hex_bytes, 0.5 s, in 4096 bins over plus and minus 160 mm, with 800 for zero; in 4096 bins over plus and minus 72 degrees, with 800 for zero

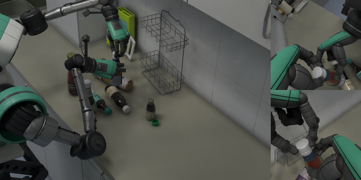R -78 1087 1573, 24 59 77, 95 1 -30, 35, tips 17 26 124, 24 74 125, 6 77 125, -10 43 56, -22 42 51. L -71 1023 1578, 0 100 2, -50 -2 87, 21, tips 16 -27 124, 23 -62 126, 6 -63 125, -10 -43 56, -22 -41 51. Camera 1287, 1 61 79, 100 -1 0

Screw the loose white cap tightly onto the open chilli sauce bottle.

800800800800800800CA880080080080080080080080080080080080080080080080080080080180285CEF37FE82080D800800800800800800800800800800800800
